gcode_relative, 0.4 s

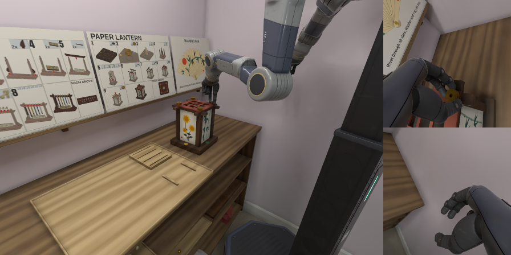R 303 -198 328, 0 0 -100, 83 -56 0, 34, tips 15 23 125, 24 71 126, 6 71 125, -10 40 67, -21 39 60. L 456 114 231, 0 0 -100, -85 53 0, 16, tips 24 -29 124, 26 -63 126, 5 -59 125, -10 -42 56, -22 -41 51. Base. Camera -256 693 498, 76 -49 -41, -53 -85 3

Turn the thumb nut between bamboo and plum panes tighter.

T1 G91 G1 X-0.2 Y-0.3 Z0.0 A0.0 B0.0 C0.0 S33.8
T2 G91 G1 X-0.9 Y-1.1 Z0.5 A0.0 B0.0 C0.0 S35.7
T2 M100 (thumb) -5.1 8.3 0.2
T2 M100 (index) -1.1 -9.0 -0.8
T2 M100 (middle) 0.8 -13.4 0.4
T2 M100 (ring) 0.1 0.6 3.6
T2 M100 (little) 0.3 1.6 3.9
